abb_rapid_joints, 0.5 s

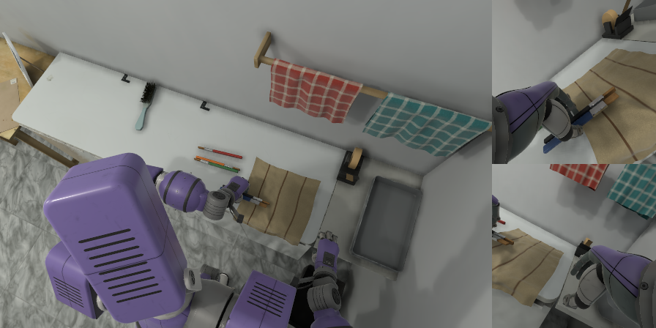R joints -34 52 12 136 8 -31 53, 315 -279 882, 26 16 -95, 97 -1 26, 42, tips 15 18 125, 21 75 125, 4 75 125, -13 76 122. L joints 73 33 -96 120 13 -82 90, 391 30 844, 0 0 -100, -100 9 0, 20, tips 15 -29 124, 21 -64 125, 4 -63 125, -12 -62 122. Torso joints 485. Base. Camera 144 -190 1965, 30 21 -93, 39 -92 -8
T_ROB_R: MoveAbsJ [-33.8,52.3,12.1,135.8,8.3,-31.1,52.6], vmax, fine, tool0;
T_ROB_R: g_MoveTo 42.0;
T_ROB_R: Set_thumb [14.9,18.3,124.9];
T_ROB_R: Set_index [21.1,75.5,125.0];
T_ROB_R: Set_middle [4.2,75.1,125.5];
T_ROB_R: Set_ring [-12.6,76.0,121.7];
T_ROB_L: MoveAbsJ [72.7,33.1,-96.0,119.5,13.1,-82.1,90.1], vmax, fine, tool0;
T_ROB_L: g_MoveTo 19.6;
T_ROB_L: Set_thumb [15.4,-28.6,124.4];
T_ROB_L: Set_index [21.1,-63.6,125.2];
T_ROB_L: Set_middle [4.3,-62.7,125.1];
T_ROB_L: Set_ring [-12.1,-61.7,121.5];
Set_torso [484.6];
Set_base [0.0,0.0,0.0];

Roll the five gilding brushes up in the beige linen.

T_ROB_R: MoveAbsJ [-33.8,52.3,12.1,135.7,8.3,-31.0,52.6], vmax, fine, tool0;
T_ROB_R: g_MoveTo 42.5;
T_ROB_R: Set_thumb [15.1,17.6,124.5];
T_ROB_R: Set_middle [4.2,75.3,125.5];
T_ROB_L: MoveAbsJ [72.1,20.4,-96.0,113.0,13.5,-88.0,92.1], vmax, fine, tool0;
T_ROB_L: g_MoveTo 4.7;
T_ROB_L: Set_thumb [15.4,-39.6,121.4];
T_ROB_L: Set_index [20.2,-57.2,123.5];
T_ROB_L: Set_middle [3.9,-59.2,124.3];
T_ROB_L: Set_ring [-12.4,-60.0,121.4];
